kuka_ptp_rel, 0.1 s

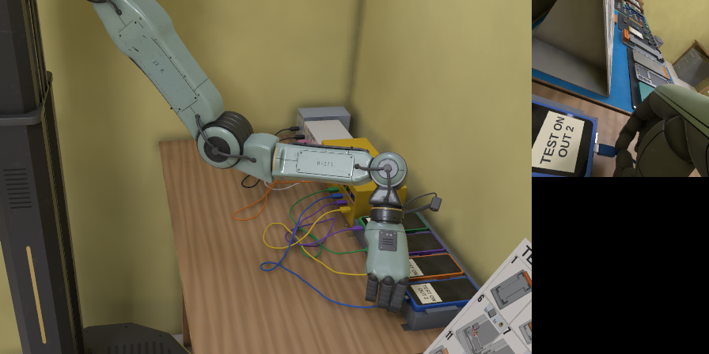R joints 29 33 63 -36 -87 79, 585 -415 35, 3 -1 -100, -32 -95 0, 0, tips 17 48 129, 25 62 131, 8 53 85, -13 49 75. Torso joints 671. Base. Camera 128 -1262 830, 20 85 -49, 98 -20 5

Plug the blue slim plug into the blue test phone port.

PTP_REL {A1 0.00, A2 -0.01, A3 0.10, A4 0.01, A5 -0.06, A6 -0.04}
GRIP(0.3)
